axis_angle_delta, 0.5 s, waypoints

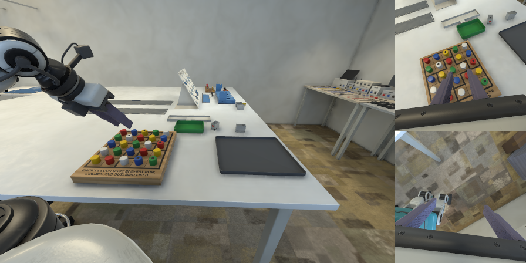R 328 -339 275, 0 0 -100, 0 -100 0, 128. L 271 540 182, 58 29 -76, 45 -89 0, 38. Base. Head 45 28. Camera 135 64 376, 63 62 -46, 70 -71 0

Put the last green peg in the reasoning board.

done
